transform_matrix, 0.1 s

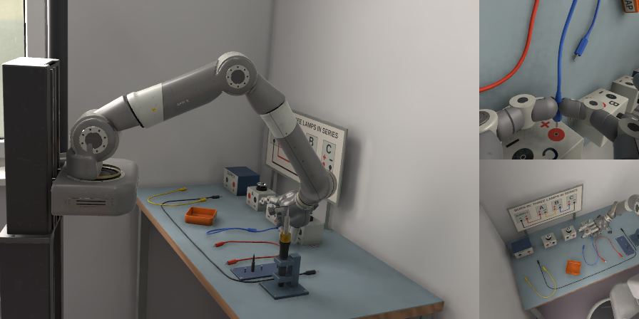R 610 198 839, -20 66 -72, -21 69 69, 1, tips 0 -14 158, 30 95 176, 0 10 161, -30 95 177. Camera 204 -1486 1487, 15 96 -24, 99 -14 7
matrix: -0.956 -0.211 -0.204 0.610 -0.293 0.691 0.660 0.198 0.002 0.691 -0.723 0.839; gripper: 0.001; thumb: 0.000 -0.014 0.158; index: 0.030 0.095 0.176; middle: 0.000 0.010 0.161; ring: -0.030 0.095 0.177

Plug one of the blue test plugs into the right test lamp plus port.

matrix: -0.957 -0.210 -0.201 0.617 -0.291 0.691 0.661 0.199 0.000 0.691 -0.722 0.839; gripper: 0.000; thumb: 0.000 0.003 0.146; middle: 0.000 -0.019 0.139
